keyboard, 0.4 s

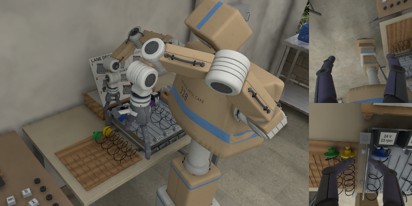R -153 982 1351, 1 100 -1, 73 0 69, 36, tips 0 -26 146, 0 26 146. L 0 610 702, 0 100 0, -47 0 88, 126, tips 0 75 146, 0 -74 147. Base. Camera 1105, 5 55 83, 100 -9 0

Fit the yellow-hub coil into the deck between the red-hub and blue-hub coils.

R> a26 f44 s35 i1 L> a1
